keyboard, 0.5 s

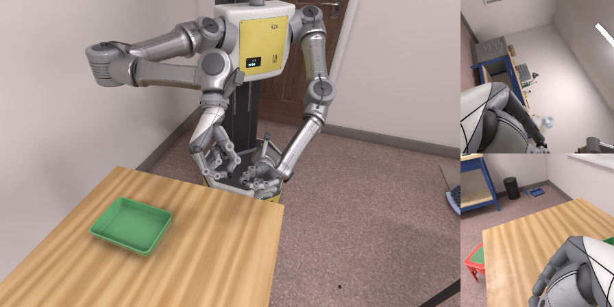R -8 369 370, 51 76 -40, -79 23 -57, 0, tips 18 41 122, 19 59 124, 7 47 77, -11 43 68. L 38 421 389, -72 -39 -57, -63 1 78, 0, tips 17 -39 134, 18 -61 135, 7 -49 68, -11 -47 60. Camera 1273, 0 64 76, 100 1 0

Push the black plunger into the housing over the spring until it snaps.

R> d10 f13 w6 L> a16 r2 s8 x1
